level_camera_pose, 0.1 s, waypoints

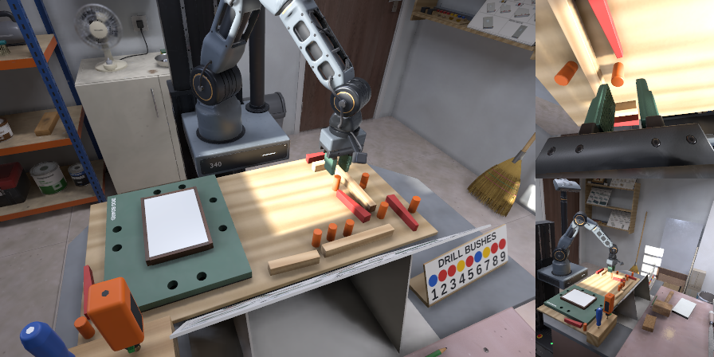R 185 474 637, -1 100 0, -94 -1 -35, 30. Base. Camera 1420, 1 63 78, 100 -1 0
R546619409499600500406499465030 B500500500

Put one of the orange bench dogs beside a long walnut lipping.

R548622410500600500406499465030
